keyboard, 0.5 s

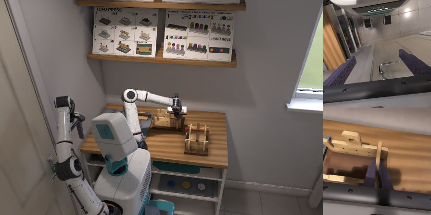R 105 1158 1530, 10 81 58, 98 0 -18, 9. L -450 927 991, 0 100 0, -24 0 -97, 128. Base. Camera 1242, -1 58 82, 100 1 0

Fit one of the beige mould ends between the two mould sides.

R> z23
